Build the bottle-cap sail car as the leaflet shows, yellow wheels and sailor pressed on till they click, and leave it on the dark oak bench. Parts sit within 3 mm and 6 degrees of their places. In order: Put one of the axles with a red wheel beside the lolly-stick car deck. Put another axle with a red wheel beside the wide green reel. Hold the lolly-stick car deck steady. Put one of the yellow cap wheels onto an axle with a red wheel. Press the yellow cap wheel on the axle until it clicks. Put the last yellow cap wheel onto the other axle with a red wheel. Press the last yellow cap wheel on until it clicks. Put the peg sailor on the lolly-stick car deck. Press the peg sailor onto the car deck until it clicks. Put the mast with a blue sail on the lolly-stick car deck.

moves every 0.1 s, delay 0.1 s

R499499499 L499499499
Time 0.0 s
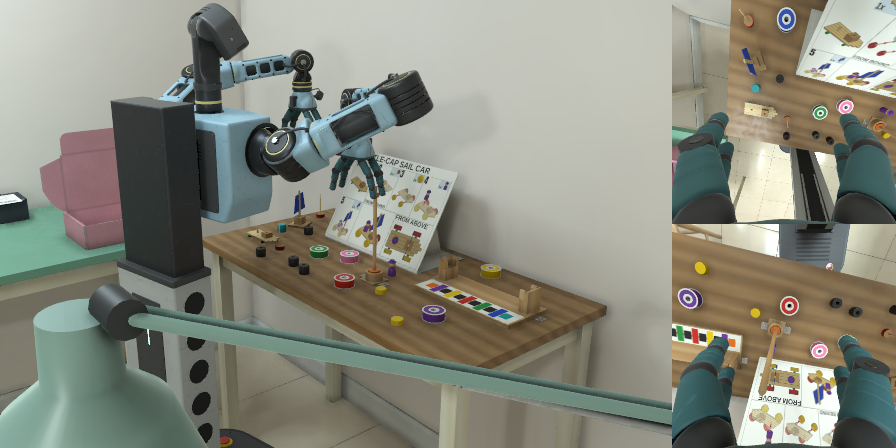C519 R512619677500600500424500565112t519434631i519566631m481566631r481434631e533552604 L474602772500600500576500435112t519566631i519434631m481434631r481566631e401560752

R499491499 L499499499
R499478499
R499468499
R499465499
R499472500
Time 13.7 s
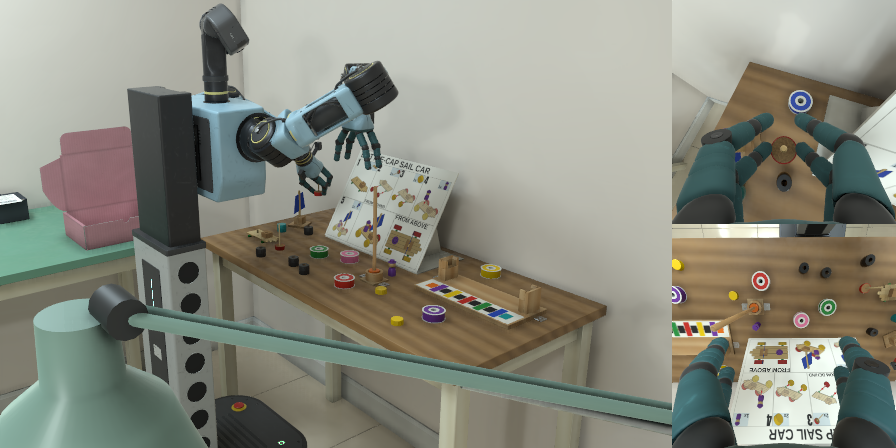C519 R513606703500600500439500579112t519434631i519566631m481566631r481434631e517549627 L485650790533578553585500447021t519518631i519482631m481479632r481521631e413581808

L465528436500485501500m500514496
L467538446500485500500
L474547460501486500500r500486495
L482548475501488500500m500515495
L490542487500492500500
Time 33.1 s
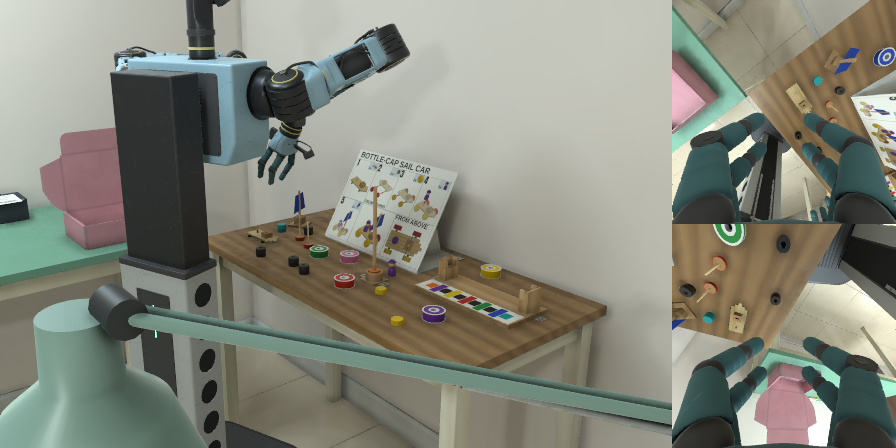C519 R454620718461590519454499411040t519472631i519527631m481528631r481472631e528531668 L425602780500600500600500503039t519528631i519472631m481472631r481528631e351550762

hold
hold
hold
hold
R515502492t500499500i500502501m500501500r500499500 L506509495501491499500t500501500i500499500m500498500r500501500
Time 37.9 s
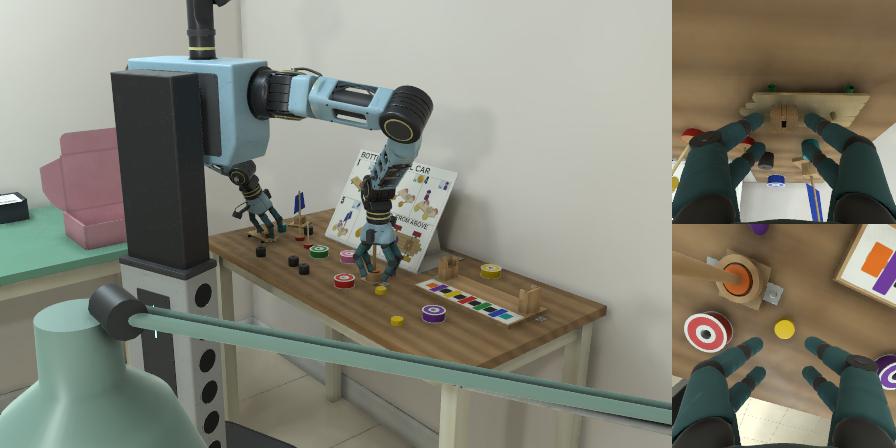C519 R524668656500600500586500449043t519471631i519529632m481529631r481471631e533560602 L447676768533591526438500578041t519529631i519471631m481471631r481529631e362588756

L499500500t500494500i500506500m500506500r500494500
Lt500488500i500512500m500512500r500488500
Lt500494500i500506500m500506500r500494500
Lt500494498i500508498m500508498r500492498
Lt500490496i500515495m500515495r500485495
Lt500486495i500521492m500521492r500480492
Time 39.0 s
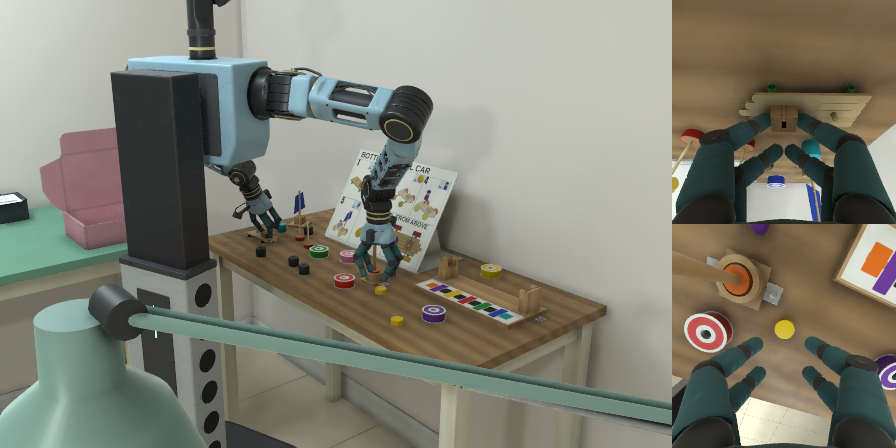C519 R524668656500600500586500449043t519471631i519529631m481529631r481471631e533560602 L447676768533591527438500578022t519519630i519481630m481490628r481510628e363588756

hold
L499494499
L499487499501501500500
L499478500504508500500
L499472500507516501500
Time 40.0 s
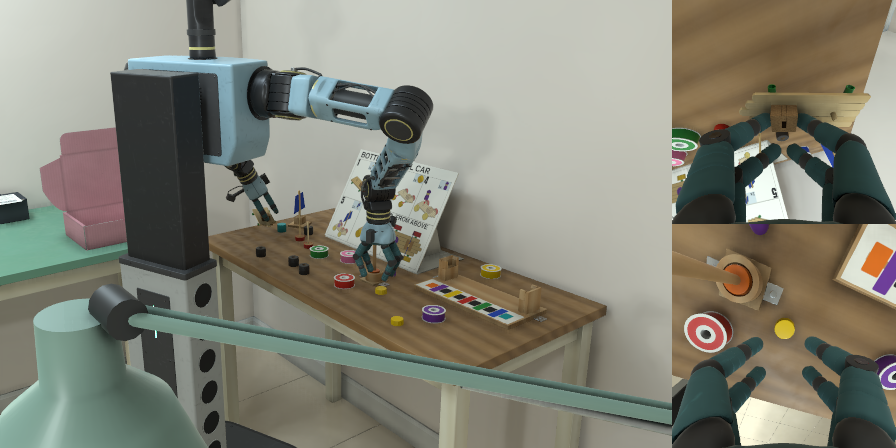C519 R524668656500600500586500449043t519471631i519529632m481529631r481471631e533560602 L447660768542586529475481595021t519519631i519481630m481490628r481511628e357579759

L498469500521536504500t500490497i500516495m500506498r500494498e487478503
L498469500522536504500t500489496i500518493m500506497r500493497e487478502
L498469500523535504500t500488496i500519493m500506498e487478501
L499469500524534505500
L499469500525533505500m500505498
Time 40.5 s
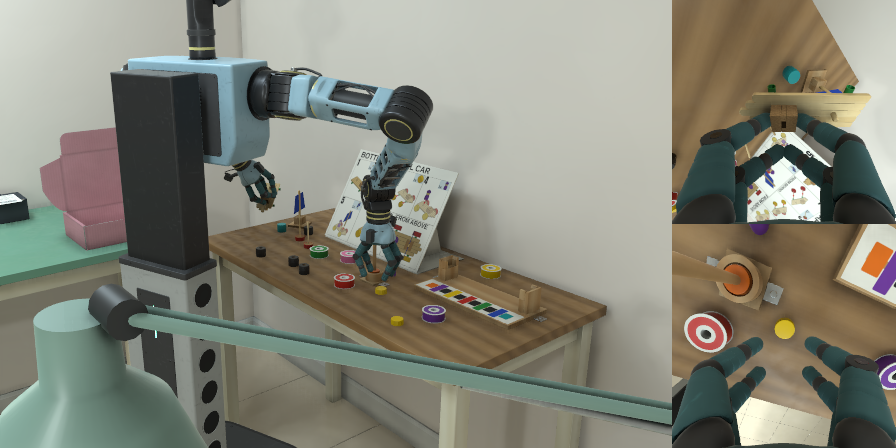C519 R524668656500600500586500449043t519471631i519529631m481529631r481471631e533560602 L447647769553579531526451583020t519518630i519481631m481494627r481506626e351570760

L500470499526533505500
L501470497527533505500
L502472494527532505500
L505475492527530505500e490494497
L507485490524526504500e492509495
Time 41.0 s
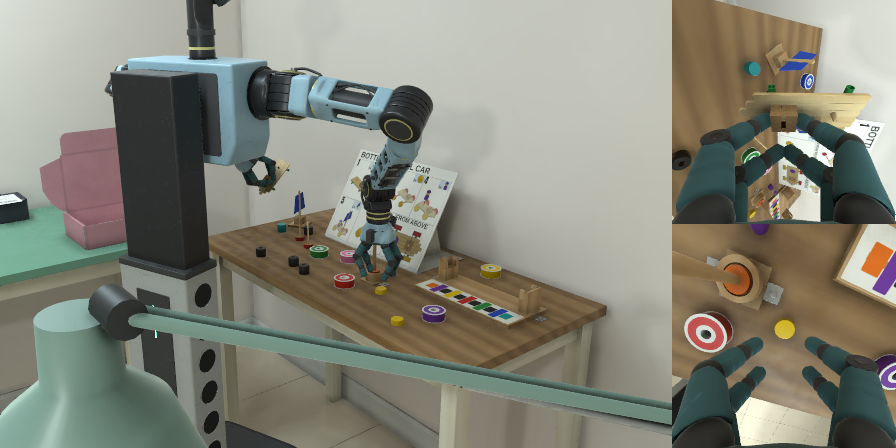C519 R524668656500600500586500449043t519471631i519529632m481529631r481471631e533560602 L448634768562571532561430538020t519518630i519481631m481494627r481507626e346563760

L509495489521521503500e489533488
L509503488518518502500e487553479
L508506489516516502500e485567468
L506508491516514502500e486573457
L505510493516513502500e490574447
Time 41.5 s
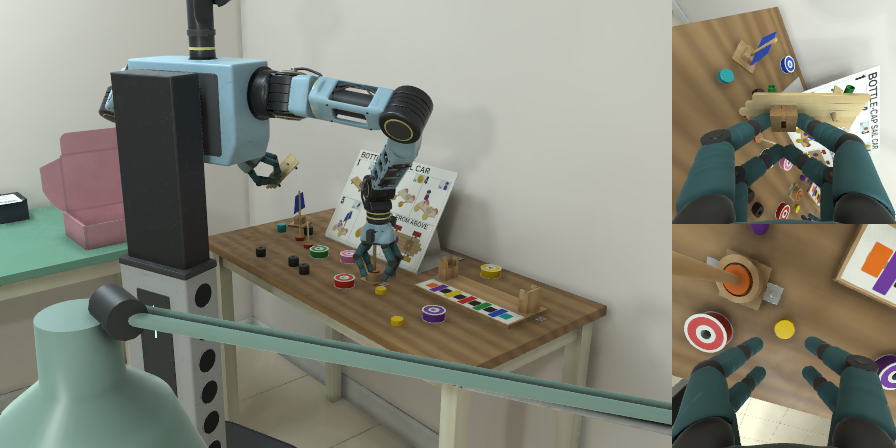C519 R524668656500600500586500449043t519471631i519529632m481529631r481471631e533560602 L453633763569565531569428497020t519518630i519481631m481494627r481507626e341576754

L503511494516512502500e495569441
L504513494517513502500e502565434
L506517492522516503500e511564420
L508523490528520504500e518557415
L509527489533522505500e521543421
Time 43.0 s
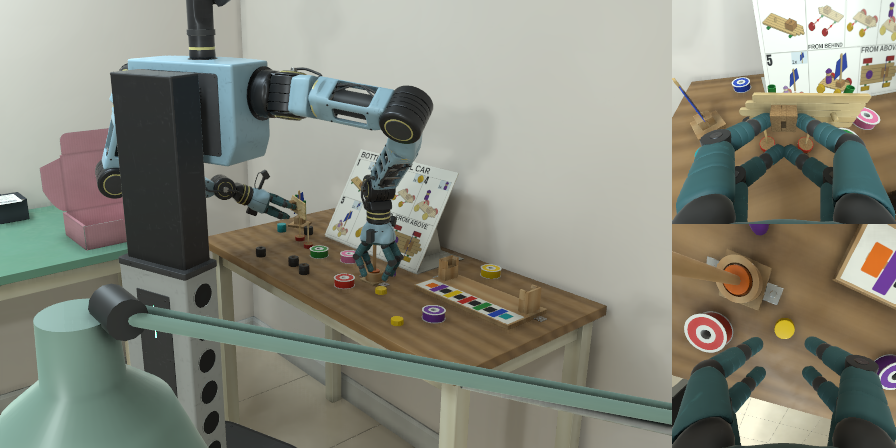C519 R524668656500600500586500449043t519471631i519529632m481529631r481471631e533560602 L463657754584543533537500407020t519518630i519481631m481494627r481507626e348618706

Lt500496499i500508497m500495502r500505502
hold
hold
L501501507
L504504518500499500500e511503507
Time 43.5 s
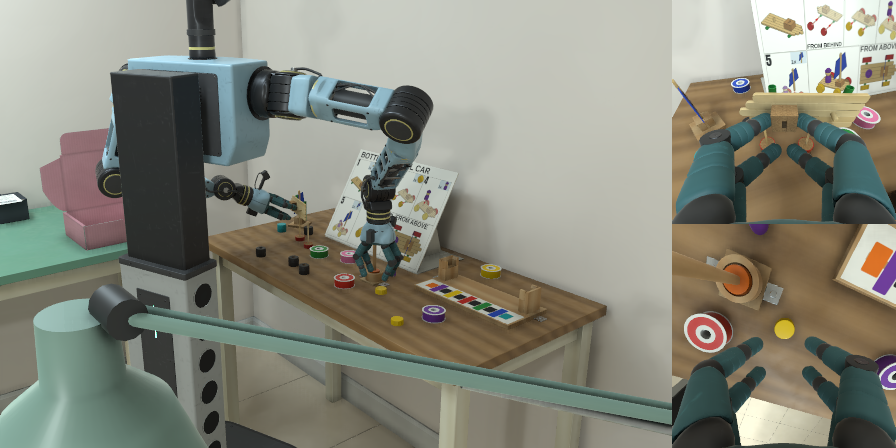C519 R524668656500600500586500449043t519471631i519529631m481529631r481471631e533560602 L463657755584542533536500407022t519519631i519481630m481490629r481511628e348618706

L505506521e513504507
L503506515e511504502
L501505506t500493498i500510497m500502499r500498499e506502500
L499502501t500495499i500508498m500499500r500501500e502501499
L499502500e502501498
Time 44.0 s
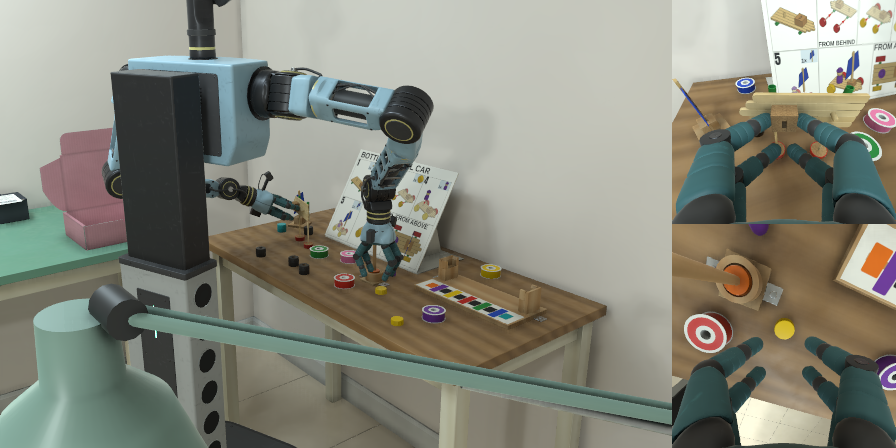C519 R524668656500600500586500449043t519471631i519529632m481529631r481471631e533560602 L465659760584543533537500407022t519519631i519481631m481490628r481511628e352619708

L499504500m500499500r500501501e502501498
L499507500e503501497
L499507500e503501497
L498505499e502501498
Le501501499
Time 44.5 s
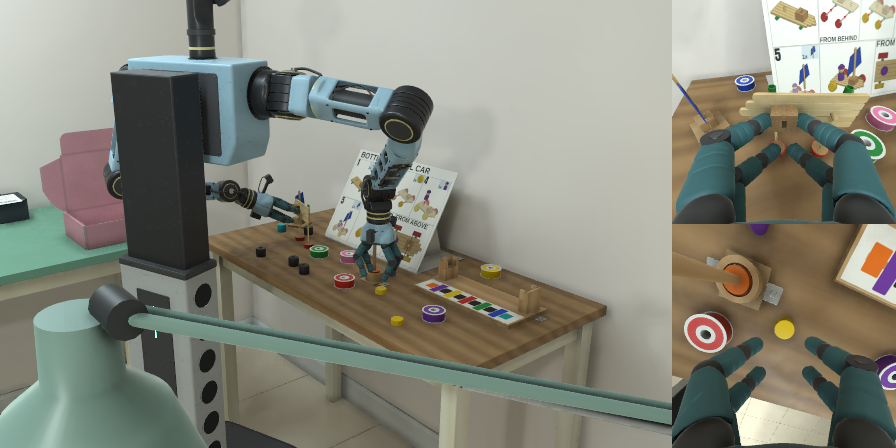C519 R524668656500600500586500449043t519471631i519529631m481529631r481471631e533560602 L465661761584542534537500407022t519519631i519481631m481489628r481512629e353619708

hold
L499500500
hold
hold
L499511500e503501501
L499522499e506501503
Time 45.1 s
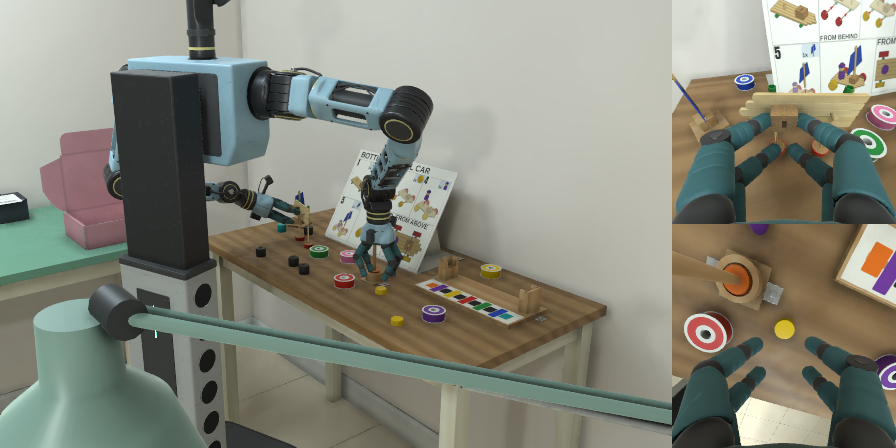C519 R524668656500600500586500449043t519471631i519529631m481529631r481471631e533560602 L465662761584543534537500407022t519519631i519481631m481489628r481512629e353619707

L499529499e507501507
L499528500e506500510
L498525500
L498521500
L498516499
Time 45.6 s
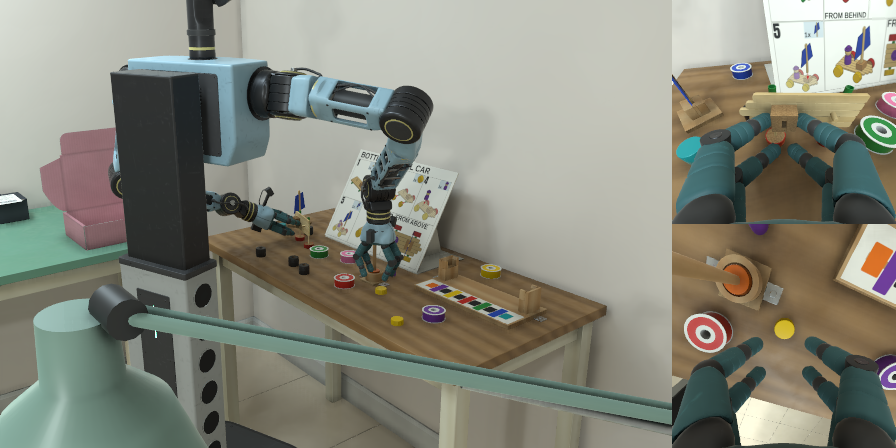C519 R524668656500600500586500449043t519471631i519529631m481529631r481471631e533560602 L465673761584542534537500407022t519519631i519481631m481489628r481512629e355619711

L498511500
L498507500
hold
hold
hold
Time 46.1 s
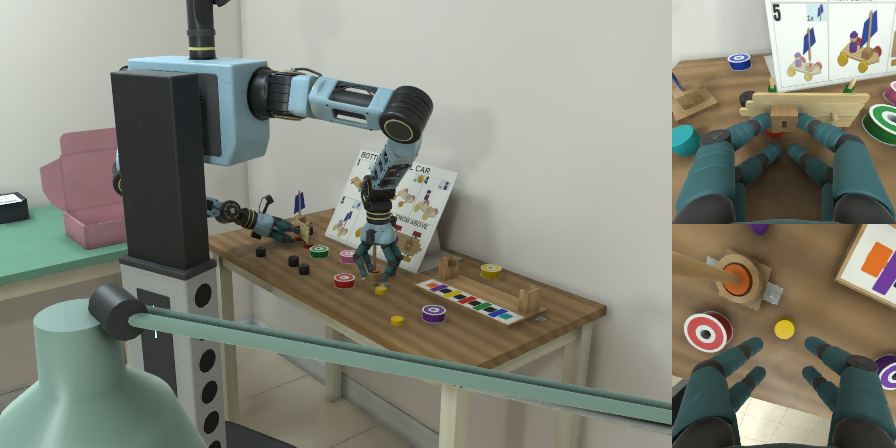C519 R524668656500600500586500449043t519471631i519529631m481529631r481471631e533560602 L464677761584542534537500407022t519519631i519481631m481489628r481512629e356619713

R499512500
R499523499
R499530499e507513520
R499527500
R498521500
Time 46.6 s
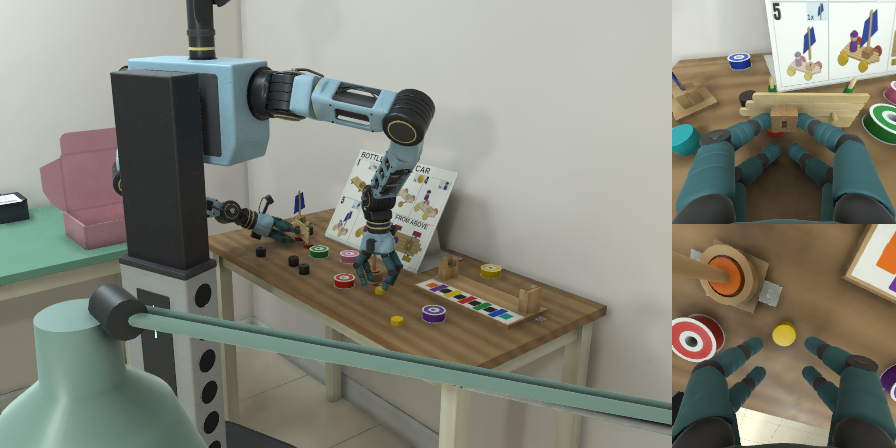C519 R524677656500600500586500449043t519471631i519529632m481529631r481471631e535564607 L464677761584543534537500407022t519519631i519481631m481489628r481512629e356619713

R498515500 L499499499
R499508500
hold
hold
Rt500506500i500493500m500494500r500506500
Rt500502500i500497500m500498500r500502500
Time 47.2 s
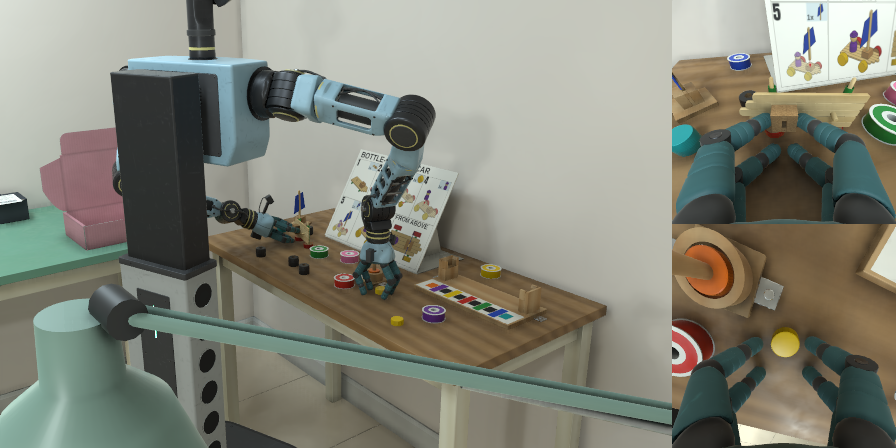C519 R524681656500600500586500449042t519471631i519529631m481529631r481471631e536566610 L464677761584543534537500407022t519519631i519481631m481489628r481512629e356619713

R499500499t500506499i500490498m500491498r500509498
Rt500511497i500483495m500484495r500516495
Rt500514496i500479493m500479493r500521493
Rt500512497
R499499500t500512497i500482494m500490497r500510497
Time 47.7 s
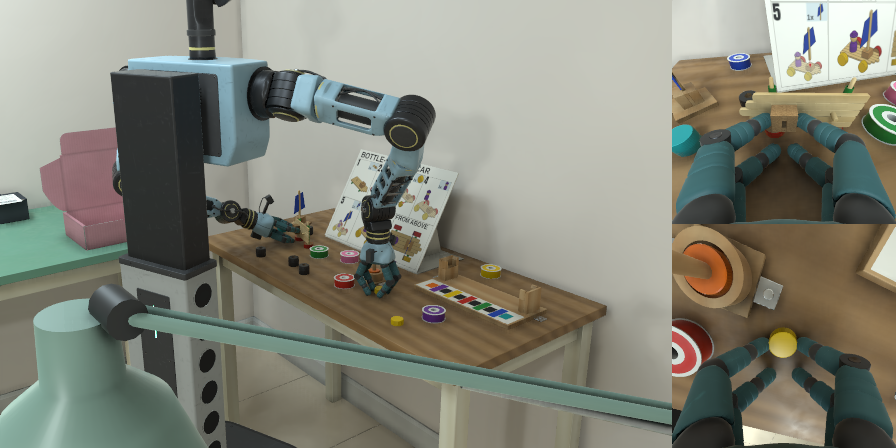C519 R524681656500600500586500449025t519479630i519520630m481513627r481487627e536566610 L464677761584543534537500407022t519519631i519481631m481489628r481512629e356619713

Rt500512496
hold
Ri500481493
hold
hold
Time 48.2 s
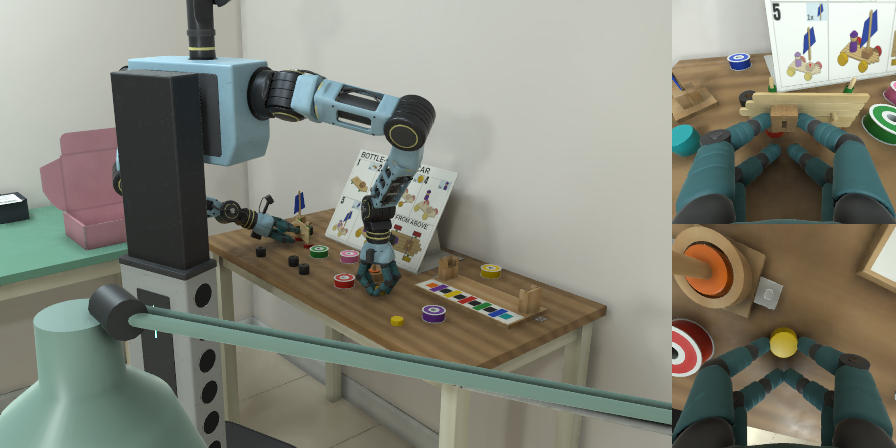C519 R524681656500600500586500449024t519480630i519520630m481506626r481493626e536566610 L464677761584543534537500407022t519519631i519481631m481489628r481512629e356619713

R499494500
R498488498
R493483489
R484482478
R469487470
R455493473500499500500
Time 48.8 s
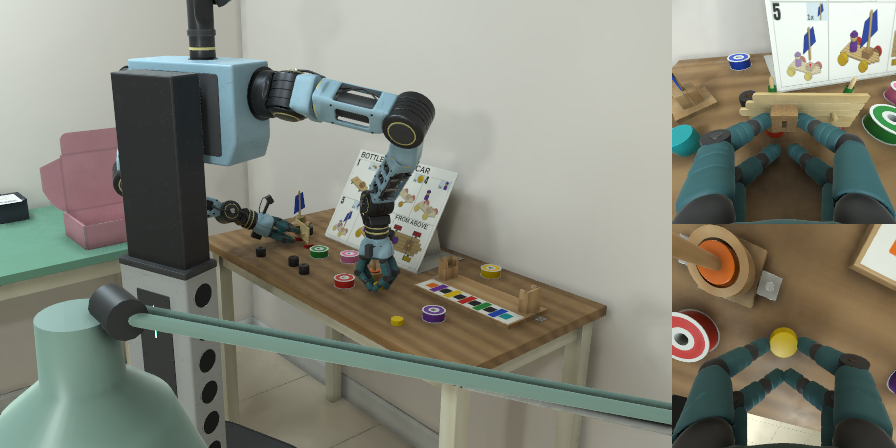C519 R523676653500600500586500449024t519480630i519520630m481506626r481493626e534563605 L464677761584543534537500407022t519519631i519481631m481489628r481512629e356619713

R453493497500495500500
R459490525500490500500
R470487545500485500500
R477487551500483500500
R480486553500480500500
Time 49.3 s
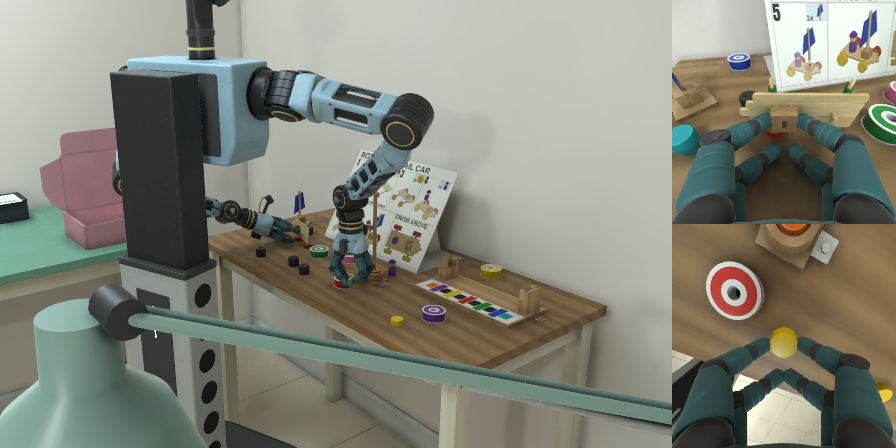C519 R505672657501600500591500460024t519480630i519520630m481506626r481493626e536567611 L464677761584543534537500407022t519519631i519481631m481489628r481512629e356619713

R480485555500479500500
R479483561500477500500
R477482567500475500500
R476481571501473500500
R476481572501473500500
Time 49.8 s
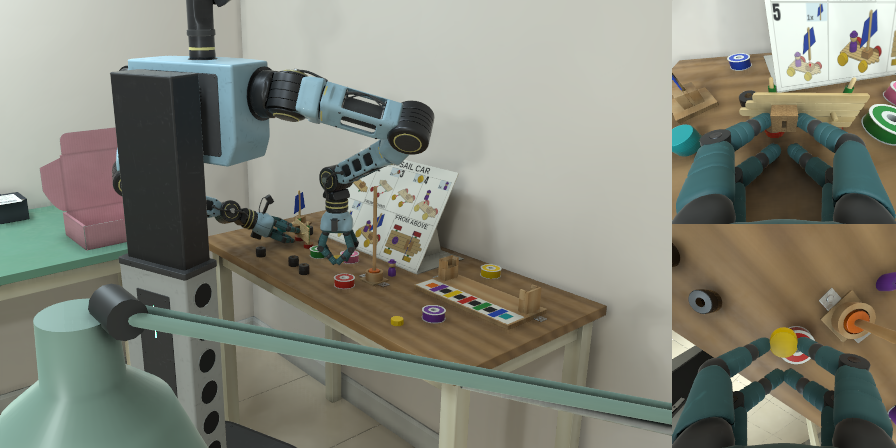C519 R497665682501600500600499491024t519480630i519520630m481506626r481493626e539573635 L464677761584543534537500407022t519519631i519481631m481489628r481512629e356619713

R476480572501473500500
R476480572501474500500
R475481572501477500500
R475482572501481499500
R475483572501487499500
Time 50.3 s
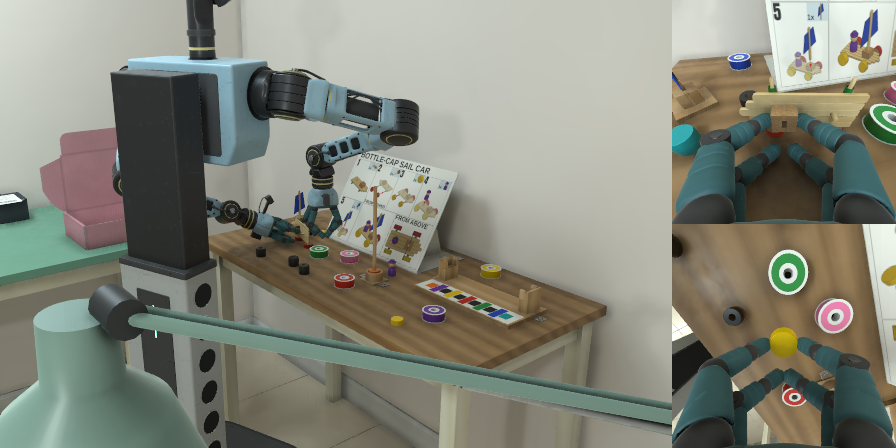C519 R488658713501600500596499529024t519480630i519520630m481506626r481493626e532573662 L464677761584543534537500407022t519519631i519481631m481489628r481512629e356619713

R475483572501492500500
R475485572501496500500
R475487571
R476492568
R479498563
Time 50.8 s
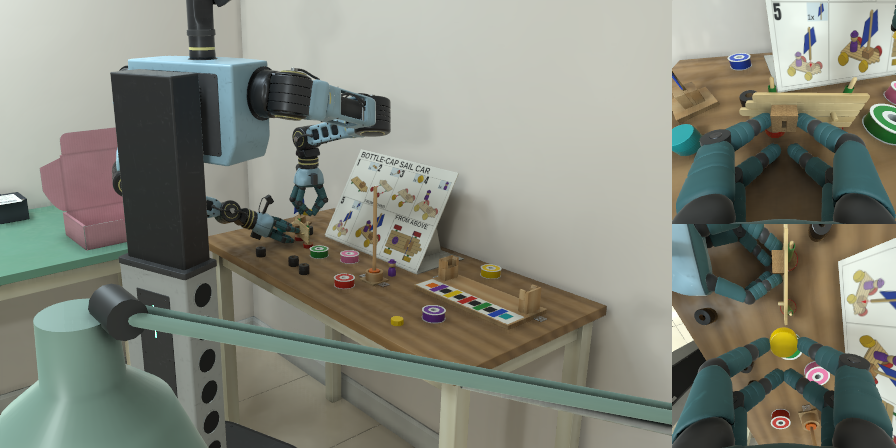C519 R477651744501600500592499539024t519480630i519520630m481506626r481493626e514574685 L464677761584543534537500407022t519519631i519481631m481489628r481512629e356619713

R484506549
R489512533
R495512517
hold
hold
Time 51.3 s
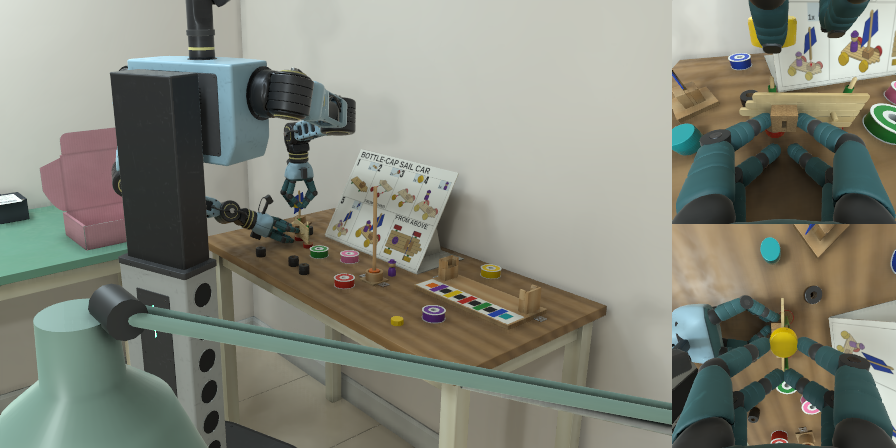C519 R471654762501600500592499538024t519480630i519520630m481506626r481493626e498576694 L464677761584542534537500407022t519519631i519481631m481489628r481512629e356619713

R502501498501500500500
R501500498
hold
R501502499
R502509499499500500500
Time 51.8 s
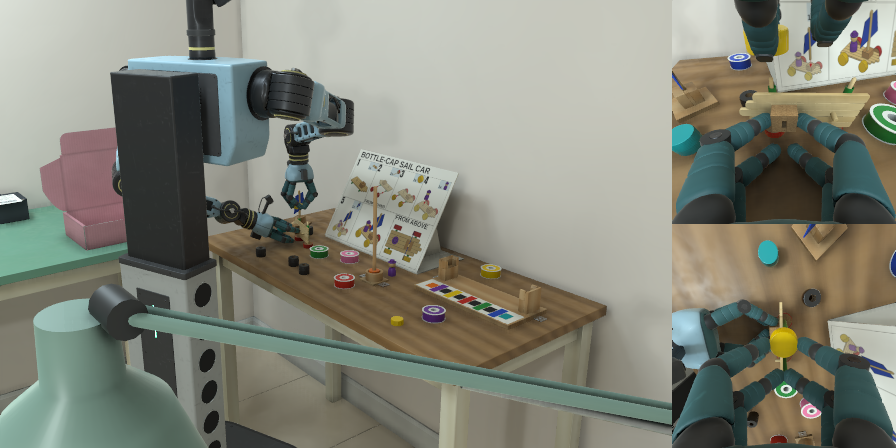C519 R472655762501600501592499539024t519480630i519520630m481506626r481493626e499576693 L464677761584542534537500407022t519519631i519481631m481489628r481512629e356619713

R502513499499500501500
R501513499
R501511499
R501510498
R501509498
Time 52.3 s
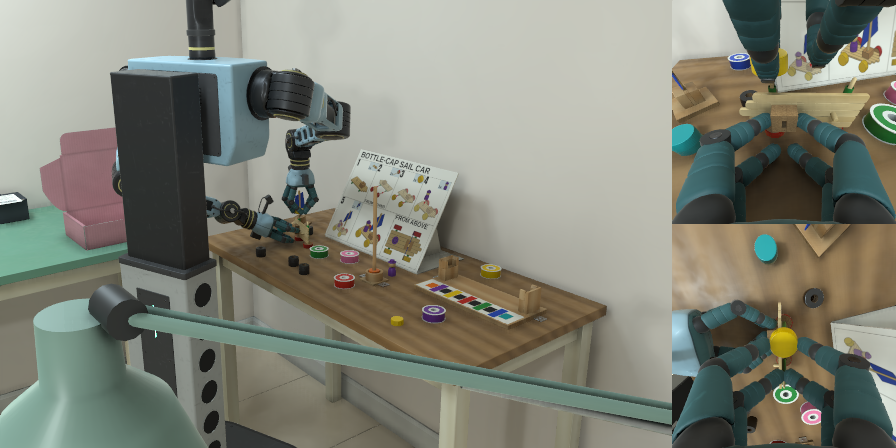C519 R472659762500600500592500539024t519480630i519520630m481506626r481493626e496578694 L464677761584542534537500407022t519519631i519481631m481489628r481512629e356619713

R500507499
R499505499
R500503499
hold
hold
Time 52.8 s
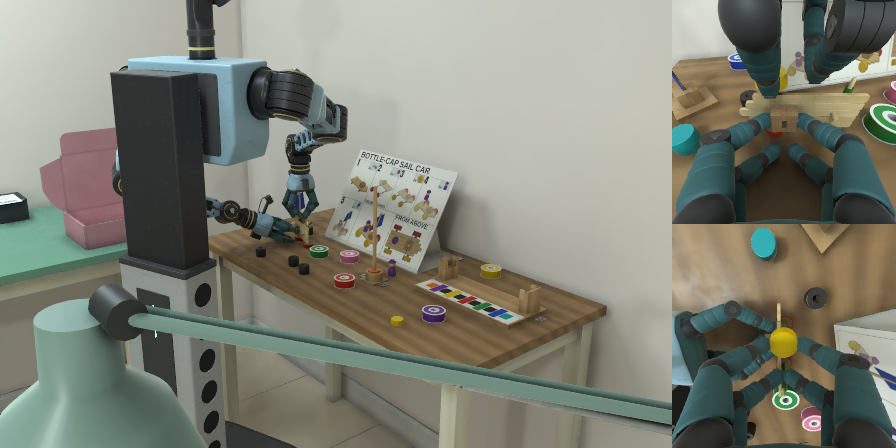C519 R472662762500600500592500538024t519480630i519520630m481506626r481493626e494580694 L464677761584542534537500407022t519519631i519481631m481489628r481512629e356619713

hold
hold
hold
R500499497
hold
Rt500511497i500480492
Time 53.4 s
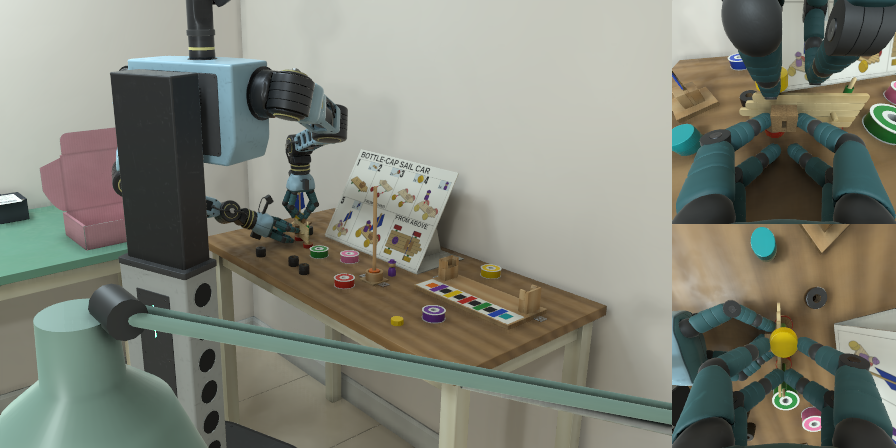C519 R472662762500600500592500538024t519480630i519520630m481506626r481493626e495580693 L464677761584542534537500407022t519519631i519481631m481489628r481512629e356619713

hold
R501500499
hold
hold
Rt500506498i500489496m500498499r500502499
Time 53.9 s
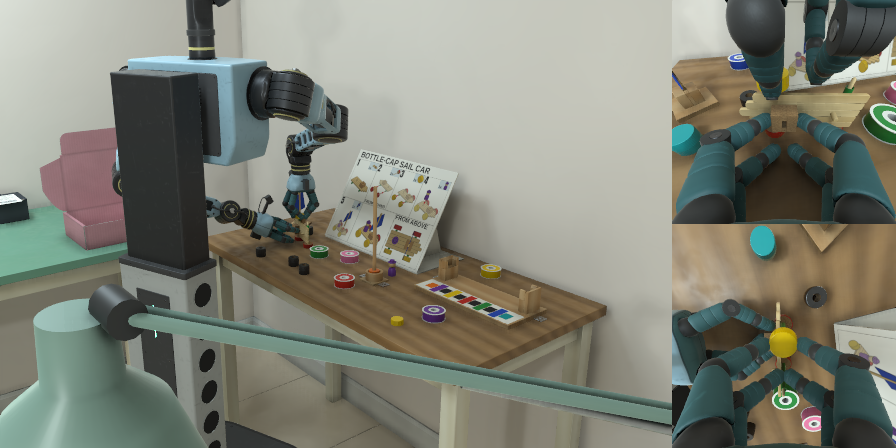C519 R472662762500600500592500538027t519478630i519521630m481507626r481493626e495580693 L464677761584542534537500407022t518519631i519481631m481489628r481512629e356619713

Rt500501500i500499500m500499500r500501500
Rt500498500i500502500m500502500r500498500
Rt500496500i500504500m500504500r500496500
Rt500494500i500506500m500512502r500489502
Rt500494500i500506500m500514503r500486503
Rt500498501i500503501m500514504r500487504
Rm500510503r500490503
R500495498
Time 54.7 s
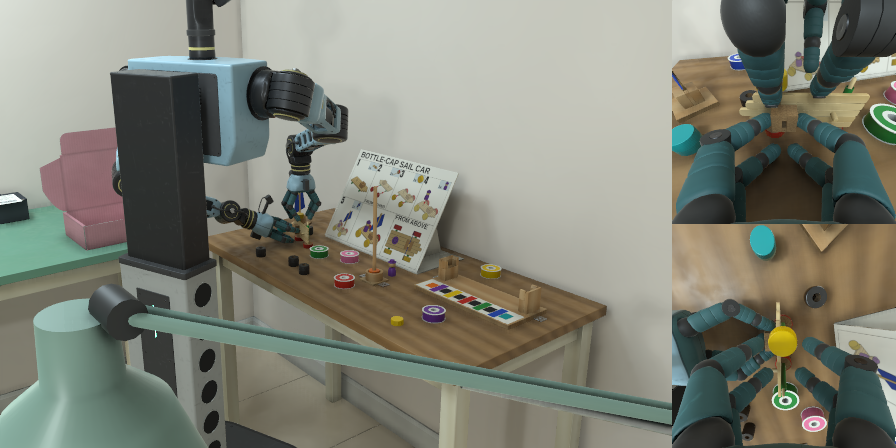C519 R473663762500600500592500538039t519472631i519527631m481522629r481479629e495580693 L464677761584542534537500407022t518519631i519481631m481489628r481512629e356619713

R500487498m500504501r500496501
R500483498t500505500i500495500m500496501r500503501
Rt500506500m500496501
Rt500506500i500494500m500495500r500504500
R500498499499500500500t500506500i500494500m500495500r500505500
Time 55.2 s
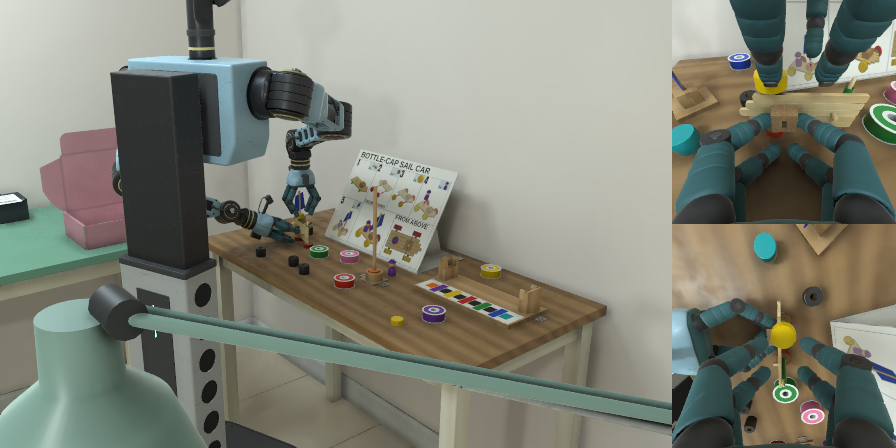C519 R472658762500600500592500538030t519477631i519523631m481522631r481478631e497578693 L464677761584542534537500407022t518519631i519481631m481489628r481512629e356619713

Rt500506500i500495500m500494500r500505500
Rt500506500i500494500m500495500r500505500
Rt500506500i500494500m500495500r500505500
Rt500506500i500495500m500495500r500505500
Rt500506500i500494500m500495500r500505500
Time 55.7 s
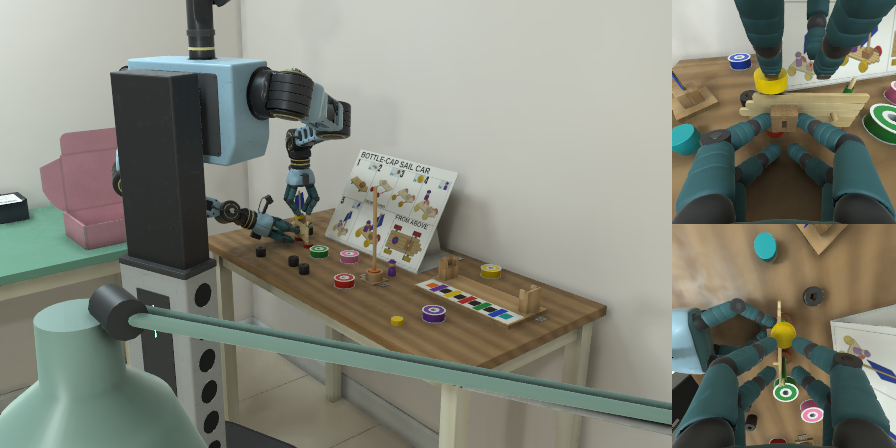C519 R472658762500600499592500538013t519486631i519515631m481515631r481484631e497578694 L464677761584542534537500407022t518519631i519481631m481489628r481512629e356619713

Rt500506500i500494500m500495500r500505500
Rt500506500i500494500m500495500r500505500
Rt500505500i500494500m500495500r500505500
R500500498i500495500m500495500r500505500
R500503498501500500500m500495500r500505500
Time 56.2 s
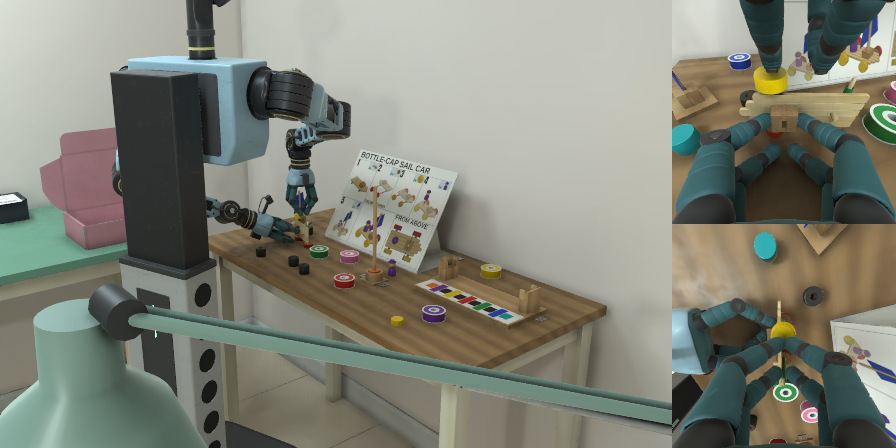C519 R472658762500600499592500538000t519494632i519508632m481508631r481491631e497578694 L464677761584542534537500407022t518519631i519481631m481489628r481512629e356619713

R500506498t500505498i500494497m500495498r500504498
R500509498t500504498i500494497r500504498
R500512498t500505498i500493497m500495498r500505498
R501515498t500508496i500486494m500489495r500511495
R501518498t500509495i500484493m500487493r500513493
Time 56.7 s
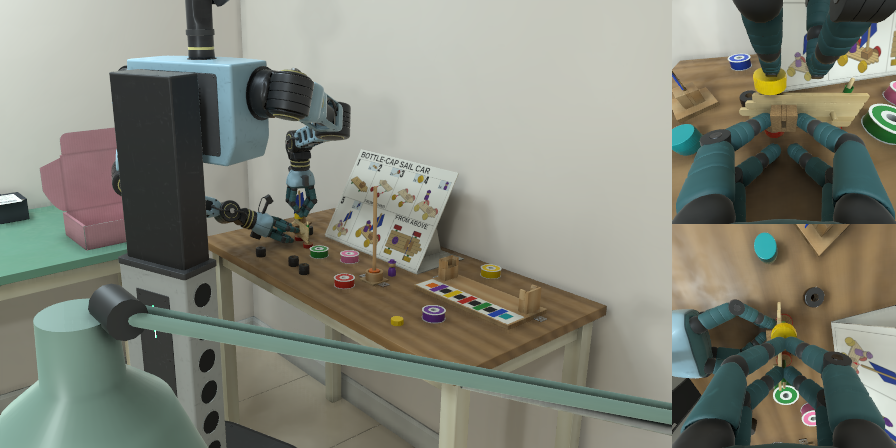C519 R472659762500600501592500538000t518496631i519507631m481506631r481493631e496579693 L464677760584542534537500407022t518519631i519481631m481489628r481512629e356619713

R501521498t500509496r500513494 Lt500493498i500510497m500502500r500498499
R501521497 Lt500494498i500509497m500501500
R502521497m500488494 Lt500493497i500511496m500503499r500497498
R502502502500500500500 L501502502i500513495r500497498
hold
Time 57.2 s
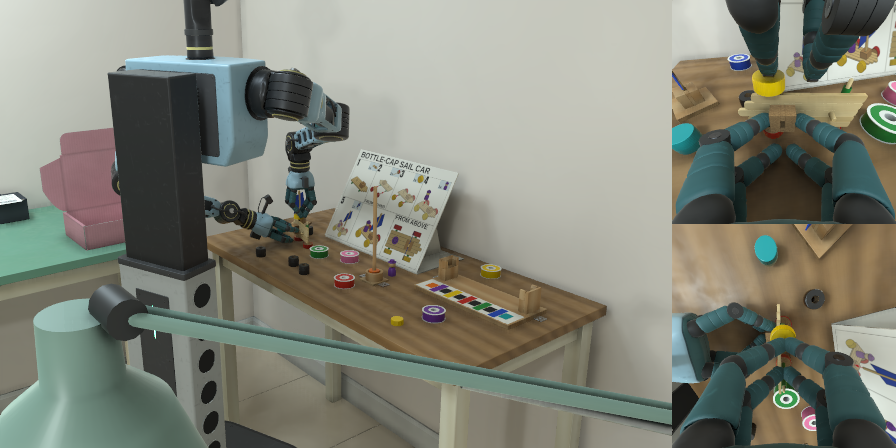C519 R472660762499600504592499539000t518497630i519507630m481505631r481494631e497579693 L464677760584542534537500407021t518517630i519480631m481491628r481509627e357619713

R501502503499500500500 L501501502
Lr500499500
hold
R500502498 Lt500492498i500514496m500503499r500498500
R500495497498500499500 Lt500493498i500512496m500501499r500500501
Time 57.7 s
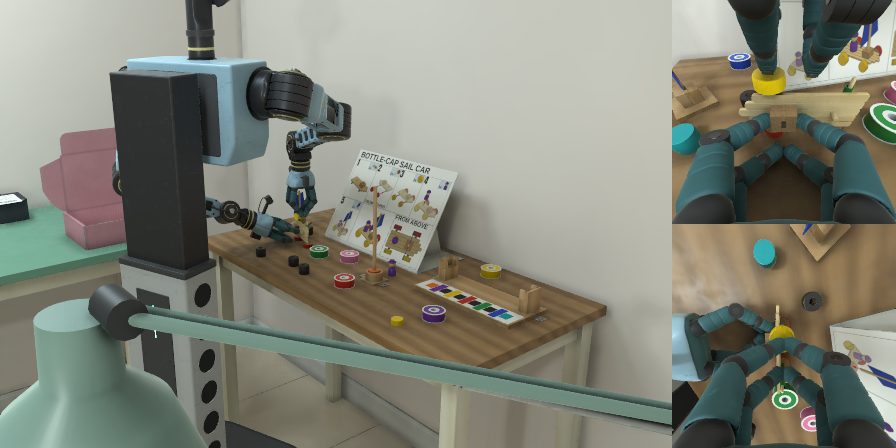C519 R472660763499600503592499538000t518496631i519506631m481505631r481494631e497579693 L464677761584542534537500407021t519518630i519481630m481492627r481508627e356619713

R500487494497501499500t500508496i500486494r500512494 Lt500492498i500514496m500502499r500498500
R503481487497502499500t500501498i500494496m500496497r500504497 Lt500496499i500508498m500496502r500504502
R507480476497503500500t500486500i500510499m500512500r500489500 Lm500496502r500504501
R516485458497506501500t500477500i500521500m500522500r500479500
R522491442497508501500t500479501i500522501m500522501r500479501 Lm500498500
